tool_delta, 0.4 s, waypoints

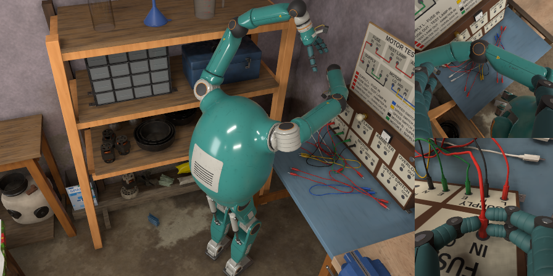R 707 1180 1577, 24 95 -19, -36 27 89, 4, tips 0 -12 129, 12 10 131, -12 10 131. L 466 738 1344, 51 85 -14, -43 11 -90, 126, tips 0 75 145, 12 -74 147, -12 -74 147. Base. Camera 1350, 0 66 75, 100 0 0

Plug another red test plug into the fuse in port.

R517501478500500500517t500492501i500509500m500508500 L500500500
